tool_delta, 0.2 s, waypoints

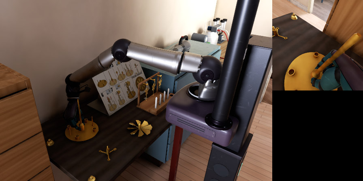R -274 708 886, 35 94 2, -40 17 -90, 9, tips 14 28 124, 16 62 125, 7 43 69, -9 40 61, -20 39 55. Base. Camera 740, 1 49 87, 100 -2 0

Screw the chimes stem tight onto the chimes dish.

R499498500483510552491t503520494i503480493m500500497r500500497l500500498 B500500500
